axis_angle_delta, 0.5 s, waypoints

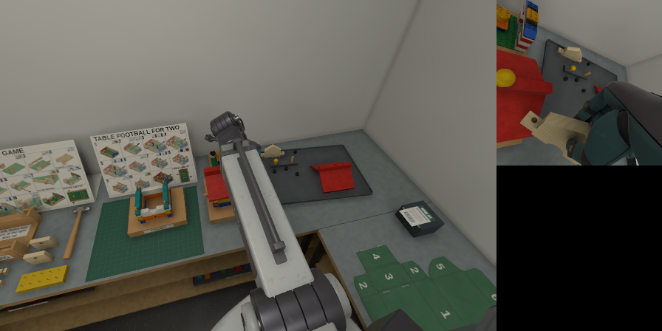R 505 -222 284, -33 7 -94, 41 -89 -21, 13, tips 14 34 121, 23 62 123, 6 62 122, -8 29 64, -17 31 57. Base. Head -36 46. Camera 19 124 912, 56 -40 -72, -58 -81 0

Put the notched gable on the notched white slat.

position: 8.0 18.4 -0.2; rotation: 0.18 -0.45 0.88 19.2; gripper: 0.0; thumb: 0.2 1.8 -0.7; index: -0.1 -1.0 -0.3; middle: 0.0 -0.9 -0.4; ring: 0.0 0.0 -0.1; little: 0.1 0.0 0.1
base: 0.0 0.0 0.0
head: 0.1 0.1
